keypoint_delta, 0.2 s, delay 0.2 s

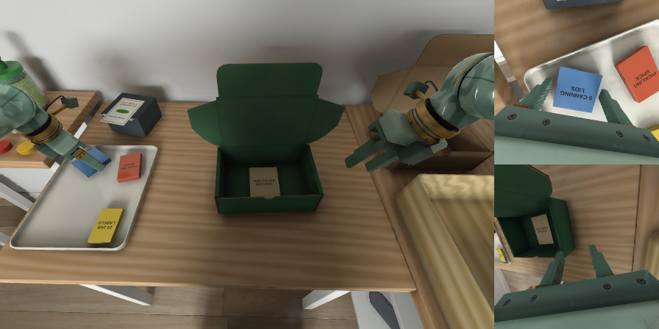R 233 351 280, -37 92 12, 93 37 8, 45. L -434 468 389, 13 98 17, 83 -1 -56, 86. Base. Head 0 52. Camera 491, 0 78 62, 100 0 0

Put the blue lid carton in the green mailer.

R500500500 L501507499498502501498500501 B500500500 E499500
